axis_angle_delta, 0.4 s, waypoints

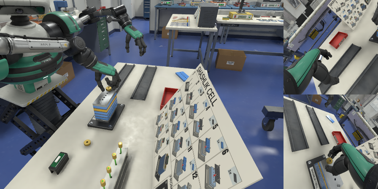R 414 22 122, -1 -1 -100, 68 73 -1, 29, tips 15 24 125, 23 69 125, 6 69 125, -10 40 66, -21 38 59. L 413 323 184, 1 -1 -100, -98 20 -1, 77, tips 15 -1 124, 24 -93 126, 6 -93 125, -10 -40 66, -21 -39 60. Base. Camera 777 -516 496, -30 78 -54, 93 36 0

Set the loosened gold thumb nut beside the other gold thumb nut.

right position: 0.0 0.2 0.0; rotation: 0.01 -0.01 -1.00 48.4; gripper: 3.0; thumb: 0.0 -0.1 0.0; index: 0.0 0.0 0.0; middle: 0.0 0.0 0.0; ring: 0.0 0.0 0.0; little: 0.0 0.0 0.0
left position: 0.0 0.0 0.0; gripper: 7.7; thumb: 0.0 0.0 0.0; middle: 0.0 0.0 0.0; ring: 0.0 0.0 0.0; little: 0.0 0.0 0.0
base: 0.0 0.0 0.0
